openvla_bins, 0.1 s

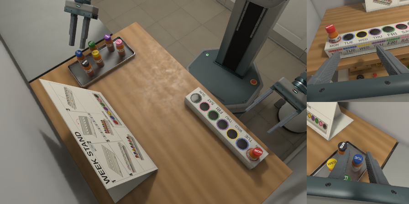R -326 -247 923, -23 93 30, -93 -30 21, 41. L 396 67 806, -72 66 20, -56 -73 40, 96. Base. Camera 835, -5 -45 -89

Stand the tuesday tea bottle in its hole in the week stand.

128 128 128 128 128 128 83 128 128 128 128 128 128 192 128 128 128
